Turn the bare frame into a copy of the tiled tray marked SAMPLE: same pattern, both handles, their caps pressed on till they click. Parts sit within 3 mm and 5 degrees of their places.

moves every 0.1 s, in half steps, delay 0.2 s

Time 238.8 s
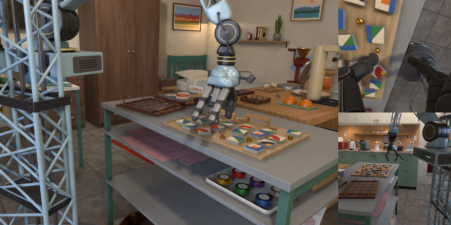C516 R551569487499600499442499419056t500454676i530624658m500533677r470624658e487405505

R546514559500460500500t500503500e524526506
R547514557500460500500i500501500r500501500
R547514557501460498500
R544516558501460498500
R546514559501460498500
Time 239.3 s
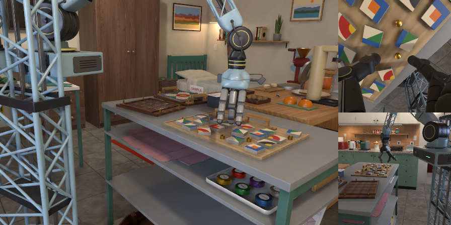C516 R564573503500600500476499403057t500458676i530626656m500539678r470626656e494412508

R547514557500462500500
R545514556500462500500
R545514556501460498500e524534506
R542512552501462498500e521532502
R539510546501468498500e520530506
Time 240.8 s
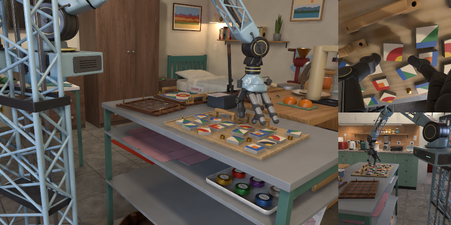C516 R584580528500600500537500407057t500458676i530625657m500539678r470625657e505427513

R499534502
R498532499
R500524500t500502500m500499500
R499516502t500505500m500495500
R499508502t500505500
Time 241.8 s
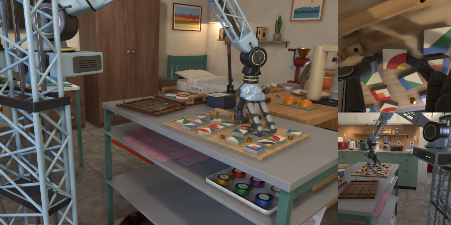C516 R584589529500600500536500407048t500463676i530625657m500534678r470625657e508432515

R497494501t500505498i500497502m500493498r500497502
R497484501t500507498i500493506m500489497r500493506
R493470505500496500500t500508498i500493506r500493506
R483462514500492500500i500492506m500488497r500492506
R464460528498482499500t500508498i500492506r500492506
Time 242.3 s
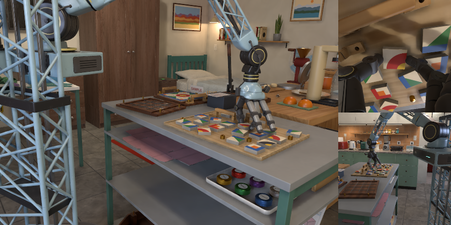C516 R583586529500600500537500407046t500464676i530620661m500533678r470620661e506430515

R442462544496472498500i500492506r500492506e466446516
R426464558496462498500i500492505r500492505e461442522
R416468564496458498500i500492505r500492505e459444530
R411476568496456498500i500492505m500488497r500492505e458448536
R410482570496456498500i500492505r500492505e461454538
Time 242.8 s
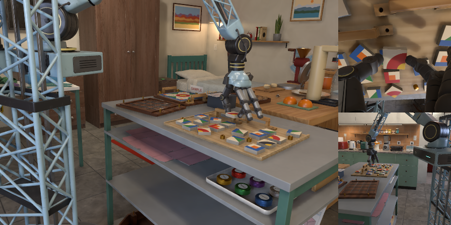C516 R567576542502600498561497421045t500464675i530607670m500533678r470607670e497415521

R410488570496456498500e463460539
R410492570496454498500e464466542
R410496570496454498500e465470545
R411498568497456496500e465474547
R411502568497456496500e464476549
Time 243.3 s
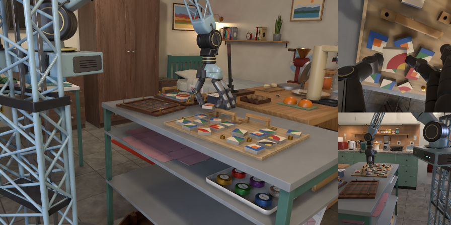C516 R543573561507600497589492454045t500464675i530600675m500533678r470600675e486404532

R410504570499456497500
R410504570499456497500
R411506568499456497500
R411506568499456497500
R412506566502456496500e456490565
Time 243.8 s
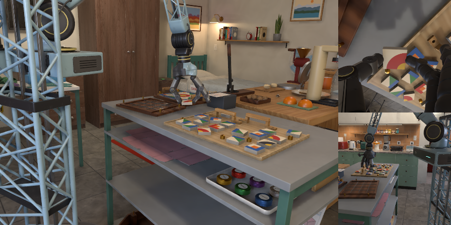C516 R519574579512599499599488495045t500464675i530599675m500533678r470599675e476399549

R418508560502458496500e454492564
R424508557501462498500e453496566
R430508553501466498500e451498565
R435508549502468496500e449498561
R439506546502470496500e444500561
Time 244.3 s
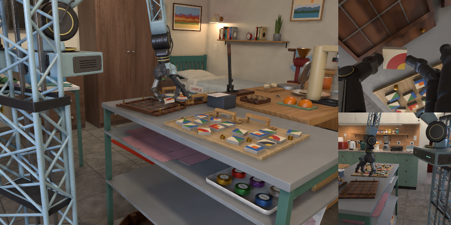C516 R498576596514599505594485532045t500464675i530599675m500533678r470599675e462397568

R439506546501470498500e440502561
R439506546502470496500e438504560
R434508551502466496500e433506561
R428508554502464496500e428508561
R427510556501462498500e427510559
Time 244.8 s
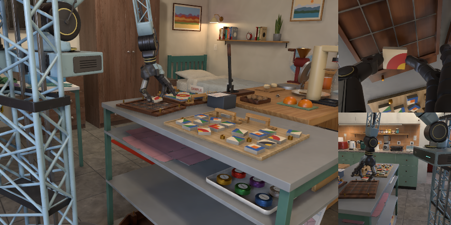C516 R482578609515598511581482556045t500464675i530599675m500533678r470599675e447397583

R440510545501470498500e439510546
R459508530503480499500e459508530
R480504516503488499500e480504516
hold
hold
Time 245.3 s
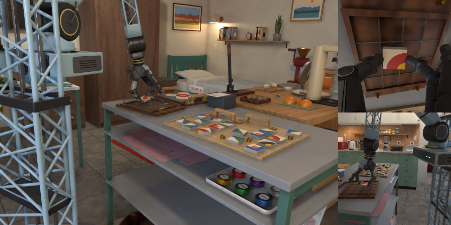C516 R468580619514598516564479574045t500464675i530599675m500533678r470599675e433400594

hold
R498504495
R498512492
R499516493501502498500
R502518496
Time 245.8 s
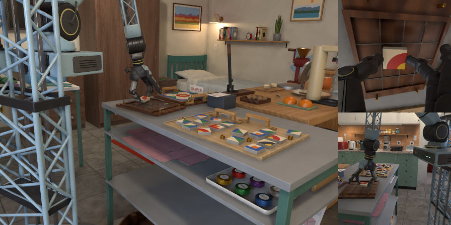C516 R468581618513598516564479574045t500464675i530599675m500533678r470599675e432401596

R500512500
R500508500t500505499m500490498
R500504500t500502500m500497500
R500502500t500499500m500501500
R500500500
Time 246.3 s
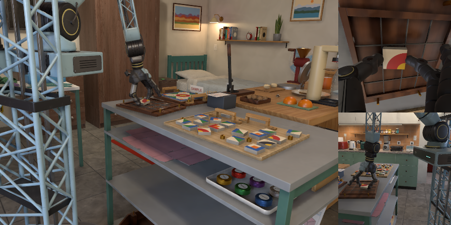C516 R468584618514598516564478573046t500464676i530599675m500533678r470599675e430404601

R500500500t500499500m500501500
Rt500499500
Rt500496500i500509494m500504500r500509494
Ri500514491m500504500r500514491
Ri500515490r500515490
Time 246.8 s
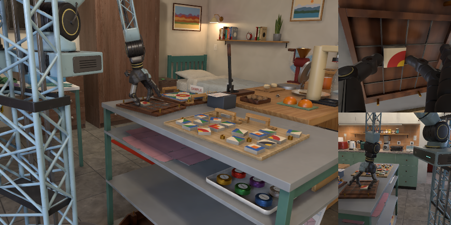C516 R468585618514598516564478573049t500462676i530601674m500535678r470601674e430404601

R501498498i500515490m500502500r500515490
R508486498500496500500t500498500
R516476495499492502500i500507494r500507494
R524476490499490502500i500504496r500504496
R529482488499490502500i500504496r500504496e543482457
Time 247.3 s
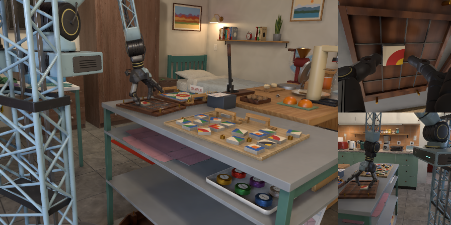C516 R470582618514598516562479575056t500459676i530620661m500539678r470620661e433402597

R528486490499490502500e549486456
R528486490499488502500
R531484489499488502500
R526488489499490502500i500501499r500501499
R523492492500492500500
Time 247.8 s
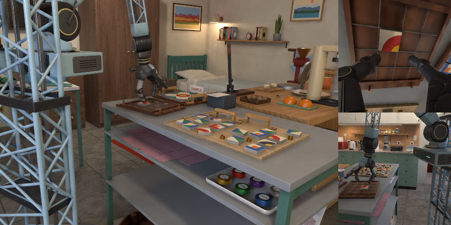C516 R477577615511598516554480582057t500459676i530624657m500539678r470624657e447397583

R520494493500492500500
R520494493497490501500
R525494491499492502500
R527494492499492502500
R523494492500490500500
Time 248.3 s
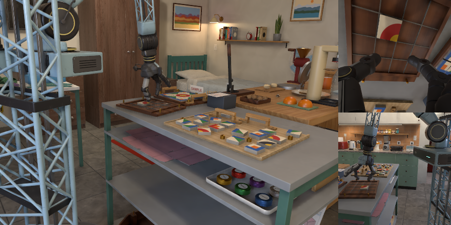C516 R483576613509598516548482586057t500459676i530624657m500539678r470624657e463397568

R518494492500490500500e534506457
R520494493499490502500e534506455
R533492489499488502500e542512443
R543490484497484501500e548514433
R545490484497482501500e547514434
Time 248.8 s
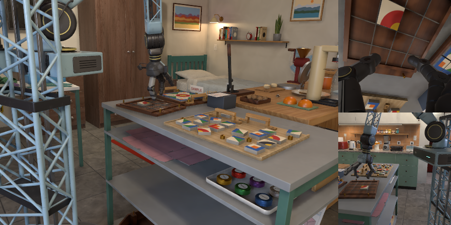C516 R490574610507599516539483591057t500459676i530624657m500539678r470624657e474399553

R545490484497482501500e539516439
R553490481497480501500e536516438
R565488476497474501500e536518438
R576488473497470501500e536522438
R587488470496466500500e542532430
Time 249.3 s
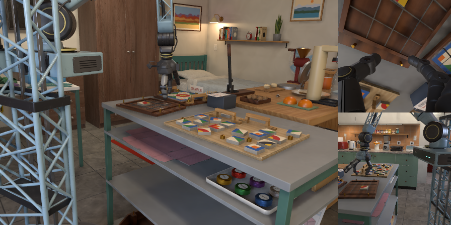C516 R504571605503599514520486597057t500459676i530624657m500539678r470624657e485404536

R593490466493462501500e549544422
R599492465493460501500
R600496466496460500500
R598500466495460497500
R598504466495460497500
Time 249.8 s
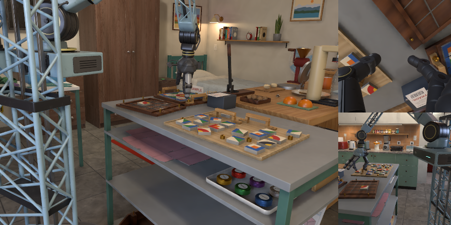C516 R529569596498600509485491598057t500459676i530624657m500539678r470624657e497415517

R598508466495460497500e538558464
R599514465495460497500e536560467
R596524465494460494500e535562478
R595530467494460494500
R590536469496464495500
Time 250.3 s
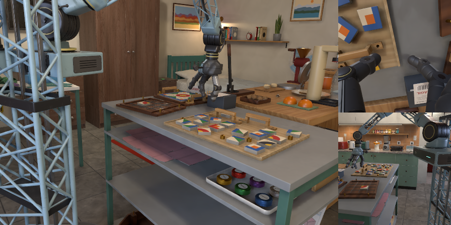C516 R556572586497600503449496586057t500459676i530624657m500539678r470624657e507432507

R580540473496468495500
R559538479497476494500
R536532488498484495500
R516518495
hold
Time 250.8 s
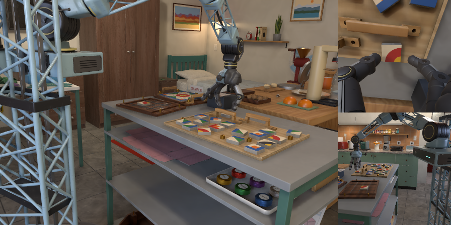C516 R574582579499600500428499569057t500459676i530624657m500539678r470624657e514446506

R499500502
hold
hold
R497510501
R496522503500502500500e506516501
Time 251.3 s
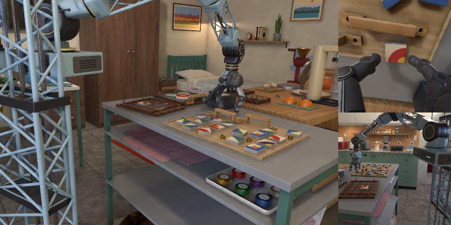C516 R575583579500600500428500569057t500459676i530624657m500539678r470624657e514446506

R496528503e508522502
R499528502t500501500m500498500
R500518500t500505500m500495500
R500510500
Rm500495500
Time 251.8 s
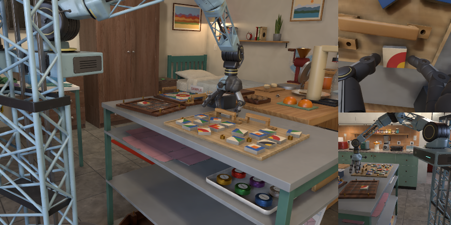C516 R575589580500600500428500570054t500460676i530624657m500537678r470624657e515451507

Rt500505500m500495500
Rm500495500
Rt500500501m500499500
Rt500502500i500498502m500495499r500498502
R500500500t500505499i500496504m500490498r500496504
R500492500t500507498i500493506m500487497r500493506
R500480500i500492506m500489497r500492506
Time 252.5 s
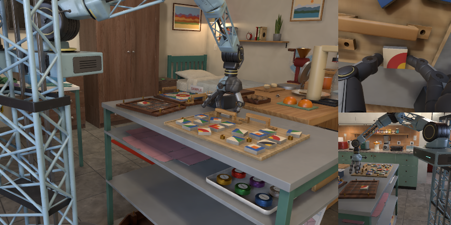C516 R575589580500600500428500570047t500464676i530624657m500534678r470624657e515451507

R498470499t500509498i500492506m500488497r500492506
R498464499i500492506r500492506
R497460501i500492505r500492505
R488460505i500492505r500492505
R467460510501500503500i500492505r500492505e488470489
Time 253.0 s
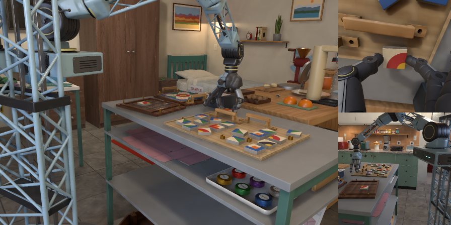C516 R575582579500600500428500570045t500464676i530613666m500533678r470613666e513445506

R446462516503498504500i500492505r500492505
R425468521503498504500i500492505r500492505
R411474527504498505500i500491504r500491504
R403484532504498505500e481464497
R402492531503498506500e485472499
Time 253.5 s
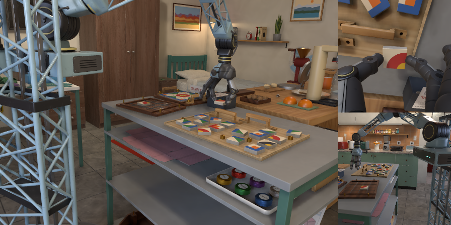C516 R561573584498600502428498569045t500464676i530601674m500533678r470601674e508434504

R402498531505498507500e486476506
R400502530505498507500e488478509
R400506530503498506500e491482513
R402510531503498506500e493486517
R402514531505500507500e494488520
